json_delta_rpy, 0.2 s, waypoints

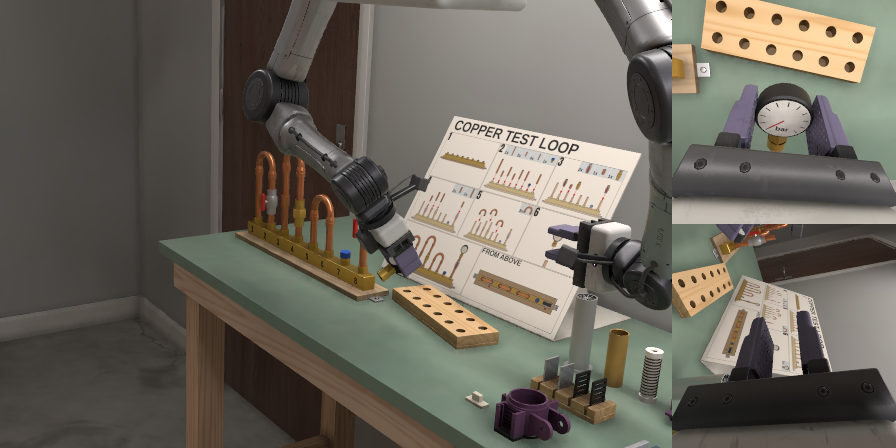R 104 -245 233, 0 100 -1, 0 1 100, 27. L 43 49 133, 58 -1 -81, -16 -98 -11, 49. Base. Camera -902 -1077 586, 56 79 -26, 82 -57 5

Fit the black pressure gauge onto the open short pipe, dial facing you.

{"left": {"position": {"x": 8.4, "y": 27.6, "z": 22.4}, "rotation": {"roll": -1.3, "pitch": -9.4, "yaw": 1.6}, "grip": 0.42}, "base": {"forward": 0.1, "left": -0.1, "turn_left": 0.0}}
